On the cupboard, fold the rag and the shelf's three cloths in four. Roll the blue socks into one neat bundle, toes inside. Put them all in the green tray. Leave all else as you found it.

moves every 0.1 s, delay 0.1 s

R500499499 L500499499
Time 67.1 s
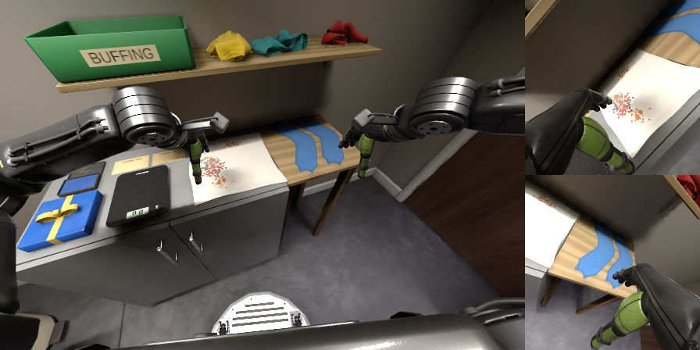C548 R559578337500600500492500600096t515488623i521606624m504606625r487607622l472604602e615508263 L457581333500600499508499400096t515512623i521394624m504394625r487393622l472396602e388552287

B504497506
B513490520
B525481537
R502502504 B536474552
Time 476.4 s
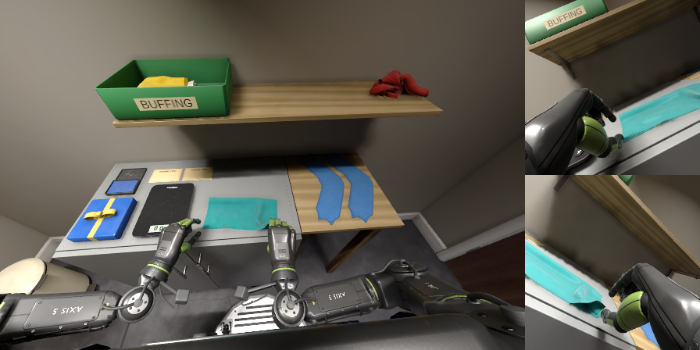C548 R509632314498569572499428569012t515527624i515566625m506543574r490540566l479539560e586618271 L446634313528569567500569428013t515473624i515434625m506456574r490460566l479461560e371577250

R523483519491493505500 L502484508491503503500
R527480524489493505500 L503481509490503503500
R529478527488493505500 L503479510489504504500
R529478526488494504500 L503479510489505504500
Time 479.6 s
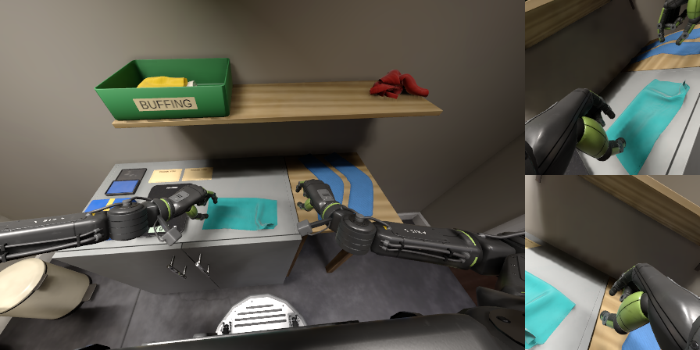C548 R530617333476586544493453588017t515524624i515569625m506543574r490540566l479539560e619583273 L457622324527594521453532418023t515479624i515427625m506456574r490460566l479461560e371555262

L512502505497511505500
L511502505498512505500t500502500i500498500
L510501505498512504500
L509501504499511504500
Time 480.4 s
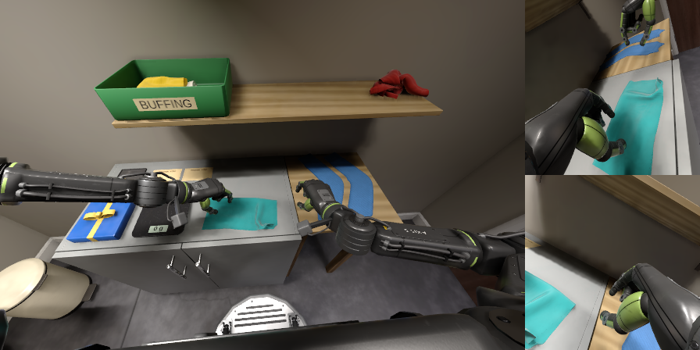C548 R530617333476586544493453588017t515524624i515569625m506543574r490540566l479539560e619583273 L467625328520598506423519440026t515481624i515425625m506456574r490460566l479461560e385537283

L509502503501513504500
L509502502501511503500e521490514
L508502502500511503500e515497511
L508503502500512504500e517498512
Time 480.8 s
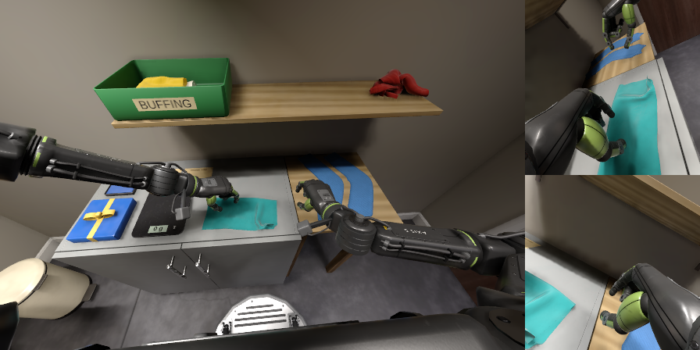C548 R530617333476586544493453588017t515524624i515569625m506543574r490540566l479539560e618583272 L471626329515599503411515456026t515481624i515425625m506456574r490460566l479461560e396529291

L510504503500514505500e522498515
R500499499 L511505503500515505500e524499515
L510504503500515504500e522500513
L509504502500514503500e520501511
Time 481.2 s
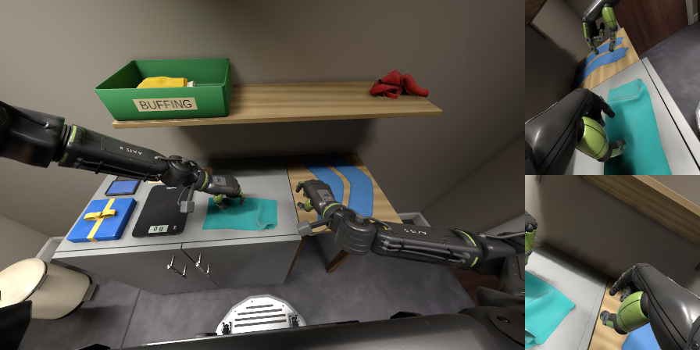C548 R530617333476586544493453588017t515524624i515569625m506543574r490540566l479539560e619583272 L475629331509600500403509476026t515481624i515425625m506456574r490460566l479461560e405528297

L508504502501512503500
L507505502501510503500
L505504501500508502500
L503504500500506501500e503508504
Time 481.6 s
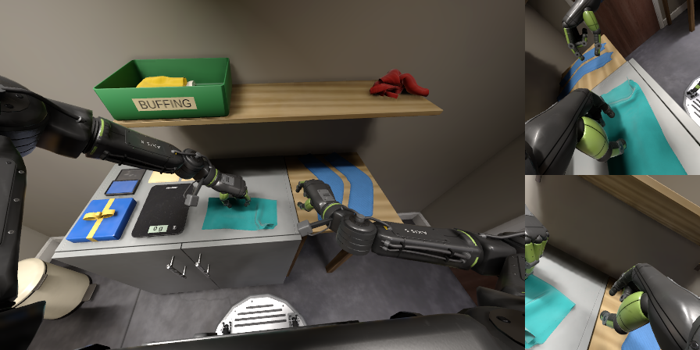C548 R530617333476586544493453588017t515524624i515569625m506543574r490540566l479539560e618583272 L479631332504600500400504494026t515481624i515425625m506456574r490460566l479461560e413528301

L502504500501504501500e500509503
L500504500e499507502
L500504500e498507501
L499504499
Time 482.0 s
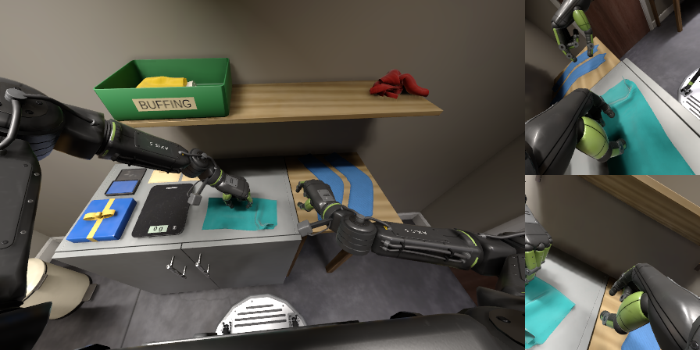C548 R530617333476586544493453588017t515524624i515569625m506543574r490540566l479539560e618583272 L480633332503600500400503501026t515481624i515425625m506456574r490460566l479461560e414531302

L499505499
L500505499
L500505499e496510501
L499505499
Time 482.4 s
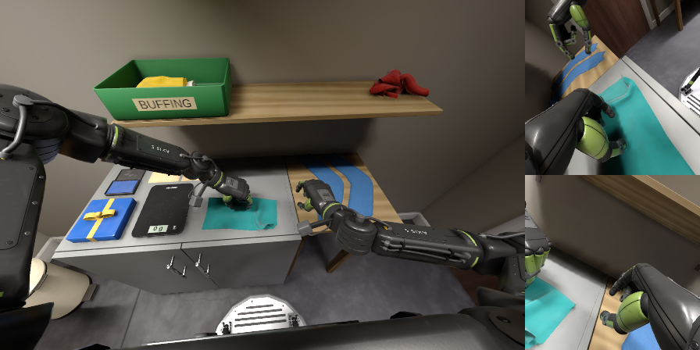C548 R530617333476586544493453588017t515524624i515569625m506543574r490540566l479539560e618583272 L480636332503600500400503501026t515481624i515425625m506456574r490460566l479461560e414534303

L499504499
L499504499
L500504499
L500503499
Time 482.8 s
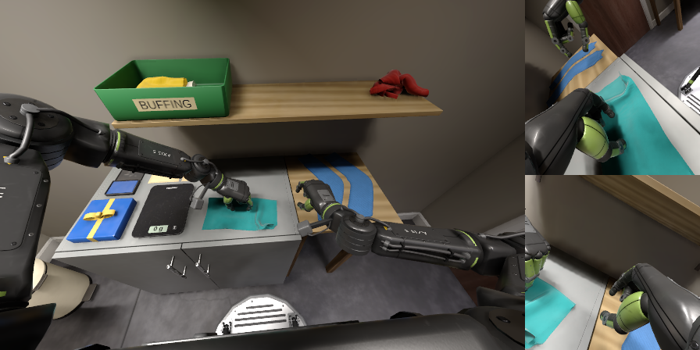C548 R530617333476586544493453588017t515524624i515569625m506543574r490540566l479539560e619583272 L480638332503600500400503501026t515481624i515425625m506456574r490460566l479461560e413537303

L499502499
L499501499
hold
hold
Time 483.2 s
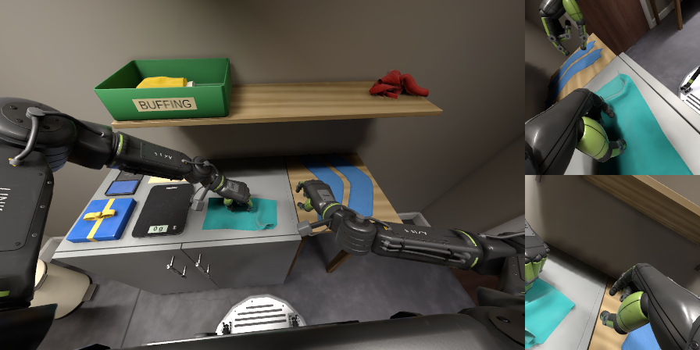C548 R530617333476586544493453588017t515524624i515569625m506543574r490540566l479539560e618583272 L480640332503600500400503501026t515481624i515425625m506456574r490460566l479461560e413538303

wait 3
L499499499
hold
hold
L499500499
L499501499
L499501499
L500502499
L500502499
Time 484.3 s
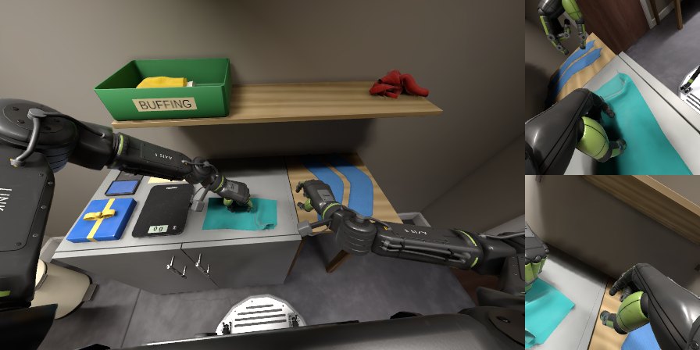C548 R530617333476586544493453588017t515524624i515569625m506543574r490540566l479539560e618583272 L479640332503600500400503501026t515481624i515425625m506456574r490460566l479461560e413539303

L500502499
L499501499
L499501499
L499502499
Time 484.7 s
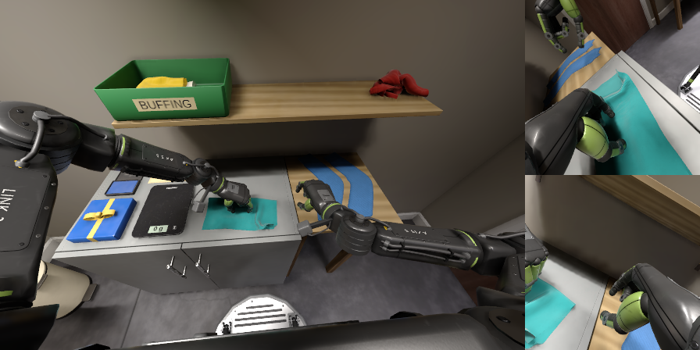C548 R530617333476586544493453588017t515524624i515569625m506543574r490540566l479539560e618583272 L480642332503600500400503501026t515481624i515425625m506456574r490460566l479461560e413540304

L500502499
Lt500497500i500502500
Lt500493499i500506499m500500499r500500499l500500498
Lt501488498i501510498m500500497r500500497
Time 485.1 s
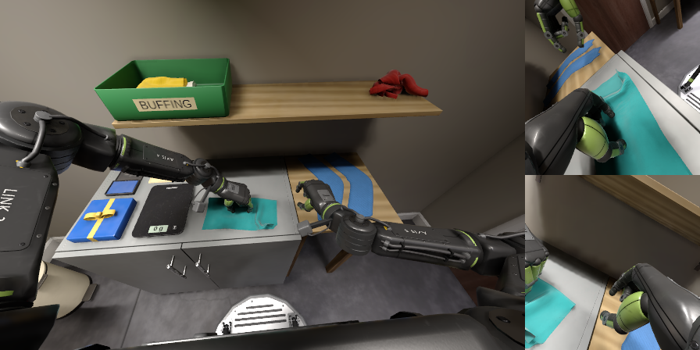C548 R530617333476586544493453588017t515524624i515569625m506543574r490540566l479539560e618583273 L480642332502600500400502501026t515482624i515425625m506456574r490460566l479461560e413540304

Lt501488498i501510498l501500497
Lt501491499i501507499m500500497r500500497
Li500504500m500500497r500500497l501499497
Lt500498500m500500497r500500497
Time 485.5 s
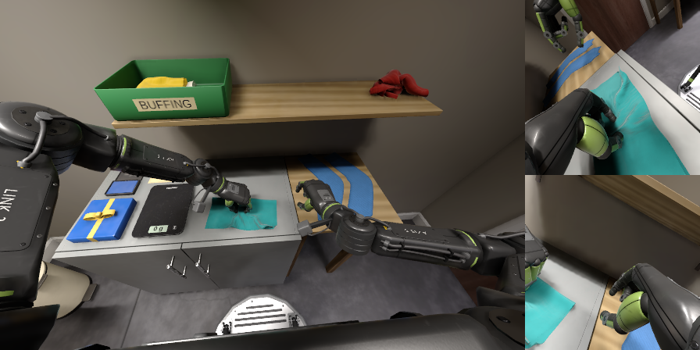C548 R530617333476586544493453588017t515524624i515569625m506543574r490540566l479539560e618583272 L480642332502600500400502501009t516469622i516436623m506456571r491460563l479461557e413540304

Lt499500501i499500501m500500497r500500497l500500498
L499501499t499501501i499499501m500500497r499499498l500500498
L499502499m500500499l500499499
L499502499t500502501i500498501r500499501l500499500
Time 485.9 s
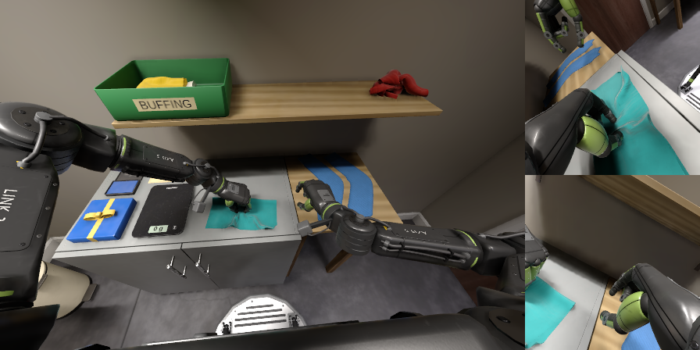C548 R530617333476586544493453588017t515524624i515569625m506543574r490540566l479539560e618583272 L480642332503600500400503501007t515468623i516437624m507456567r490460559l479460554e413540304

Lt500504501i500497501m500500502r500500502l500500502
Lt500507501i500495501m500500504r500500506l501502503
L499501499i499494501l501502504
Lt499507501r500500504
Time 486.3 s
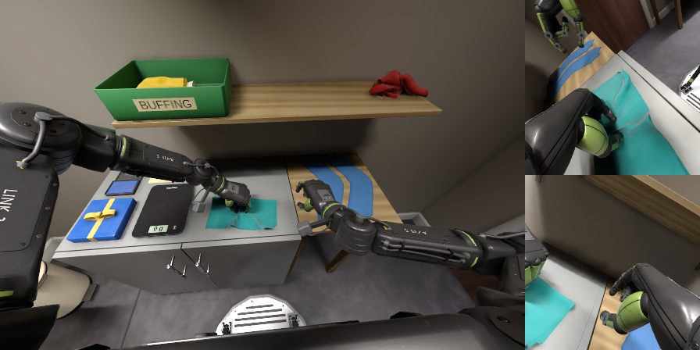C548 R530617333476586544493453588017t515524624i515569625m506543574r490540566l479539560e618583272 L480642333503600500400503501009t516470623i516435625m507456568r490460562l479460556e413540304

Lt499506501i499495500m500500502r500500502l500500502
Lt499503501i499498500m500500502
Lm500500502l500500501
Lt500499500i500502500m500500503
Lt500494499i501507499m500500501r500500499l500499499
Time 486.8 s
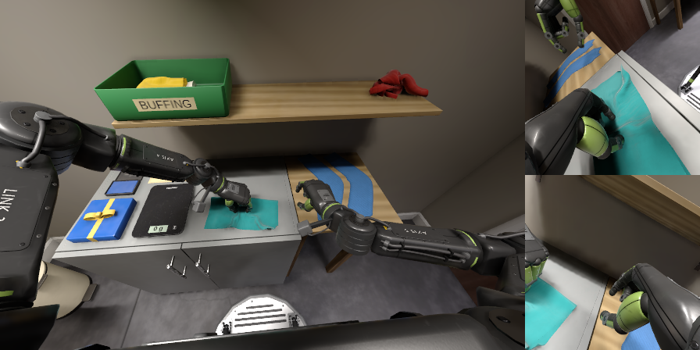C548 R530617333476586544493453588017t515524624i515569625m506543574r490540566l479539560e618583272 L480642332503600500400503501016t515474624i515430625m507457572r490460566l479461559e413540304

Lt501489498i502511498m500500497r500500497l501500497
Lt501489498i501510498l501500497
Lt501492498i501507498m500500497r500500497l501499497
L499501499t501495499i501505499m500500497r500500497l501500498
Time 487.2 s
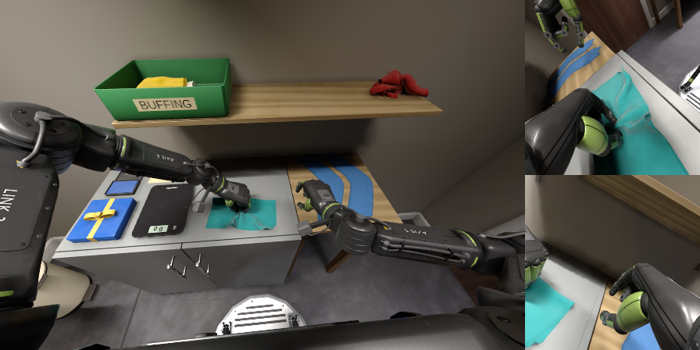C548 R530617333476586544493453588017t515524624i515569625m506543574r490540566l479539560e618583272 L480642332502600500400502501005t515467623i516438624m507457571r490460564l479461557e413540304

L499501499t500496499m500500497r500500497l500500498
Li500503499m500500497r500500497l500500498
Li499502500m500500497l500500498
L499501499t500500501i499499501m500500497r500499497l500499498
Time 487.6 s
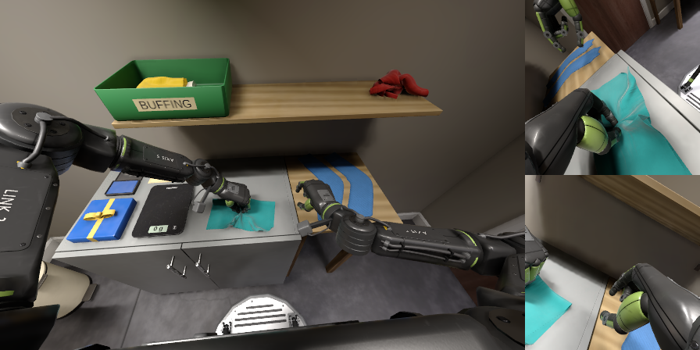C548 R530617333476586544493453588017t515524624i515569625m506543574r490540566l479539560e618583272 L480642332503600500400503501000t515461622i517444623m507457567r490460560l479461554e413540304

L499502499t500502501i499497501m500499498r499499498l500499499
Lt500503501i499497501m499499501r499498500l500499500
L499502499t500502501r500499501l500500501
L499501499t500500501i500500501m500500502
Lt501497499i501504499
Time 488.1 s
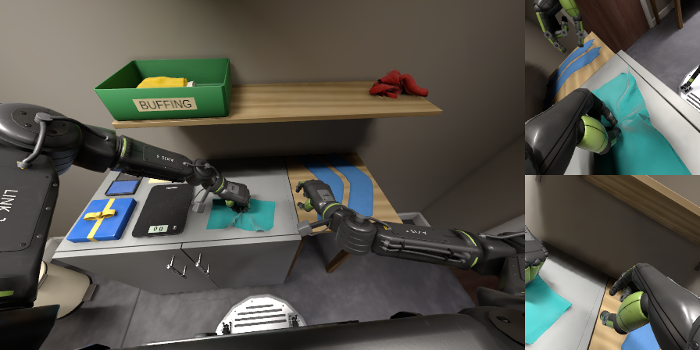C548 R530617333476586544493453588017t515524624i515569625m506543574r490540566l479539560e618583273 L480642333503600500400503501000t515461622i516443624m506456566r490458558l478460553e413540304

L499502499t501495499i501506499m500500499r500499499l500499499
Lt501494498i501506498m500499498r499499498
Lm500499498
L499501499m500500498l500499499
Lr500500499
Lm500500499
hold
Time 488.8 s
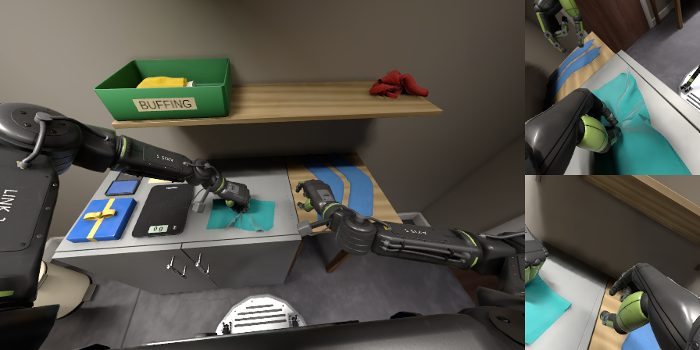C548 R530617333476586544493453588017t515524624i515569625m506543574r490540566l479539560e618583272 L480642332503600500400503501000t516461622i517445623m507455563r490457556l478458551e413540304

L499502499
hold
L499501499
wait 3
L499500499
L499499499
L499496498
L499493498
L499490499
L499489498
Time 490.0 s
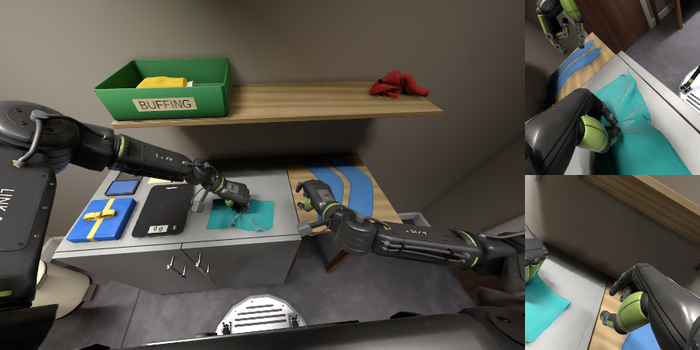C548 R530617333476586544493453588017t515524624i515569625m506543574r490540566l479539560e618583272 L479641332503600500400503501000t516460622i517445623m507455563r490457556l478458551e413539303

L499489498
L499489499
L500489498
L500487498
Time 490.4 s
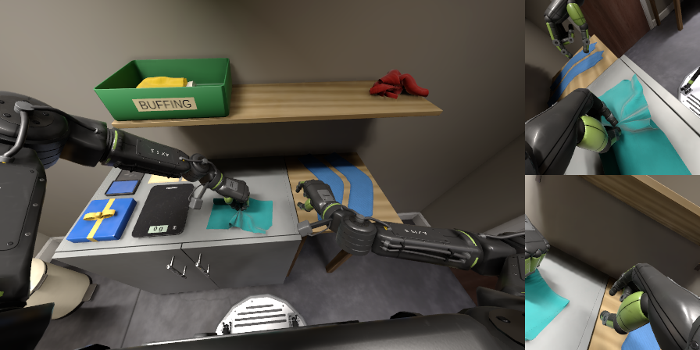C548 R530617333476586544493453588017t515524624i515569625m506543574r490540566l479539560e618583272 L479636332503600500400503501000t516460622i517445623m507455563r490457556l478458551e412535302

L499485498500499500500
L499484498
L500482497500499500500
L500481497500498500500
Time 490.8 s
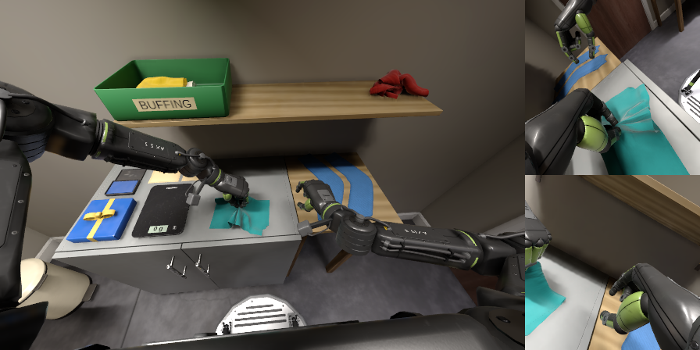C548 R530617333476586544493453588017t515524624i515569625m506543574r490540566l479539560e618583272 L479631331503600500400503500000t516460622i517445623m507455563r490457556l478458551e412530301

L500480497
L500480497499499501500
L500480497499499501500e499486493
L500480498500498501500e496489493
